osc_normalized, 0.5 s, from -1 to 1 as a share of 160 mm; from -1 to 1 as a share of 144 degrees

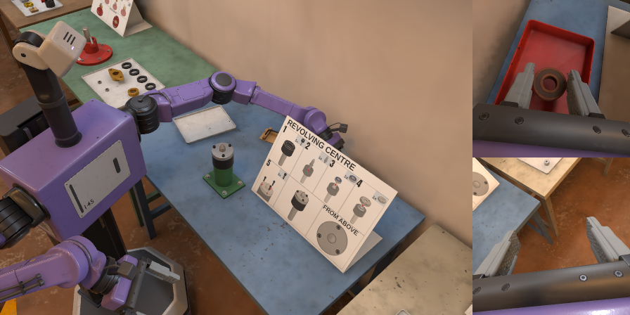R 529 -183 1102, 68 35 -64, 46 -89 0, 94. L 642 604 858, 75 -15 -64, -19 -98 1, 46. Base. Camera 852 -402 1883, -39 59 -71, 84 54 -1

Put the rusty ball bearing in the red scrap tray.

[0.000, 0.000, 0.000, 0.000, 0.000, 0.000, -1.00, -0.001, -0.001, -0.134, 0.000, 0.000, 0.000, 0.24, 0.000, 0.000, 0.000]
